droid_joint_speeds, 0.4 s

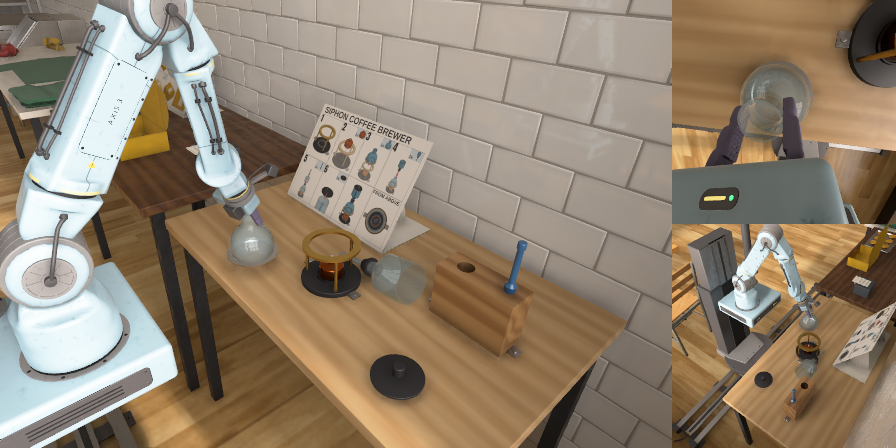R joints 5 27 21 138 35 -16 147, 475 93 120, 45 12 -89, 27 -96 0, 41. Torso joints 492. Camera 36 -697 641, 56 65 -51, 76 -64 2

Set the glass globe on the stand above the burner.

[0.02, -0.16, -0.04, -0.03, -0.02, 0.22, -0.11, 0.56, 0.000]
